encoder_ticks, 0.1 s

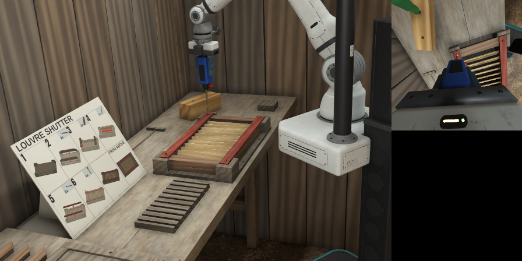R joints -20 29 96 0 56 89, 579 192 231, 0 0 -100, -93 -37 0, 42. Torso joints 529. Base. Camera -1087 1289 769, 79 -49 -36, -55 -83 -7
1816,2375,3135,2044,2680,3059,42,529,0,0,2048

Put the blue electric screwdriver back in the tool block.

1831,2393,3063,2045,2736,3060,30,529,0,0,2048
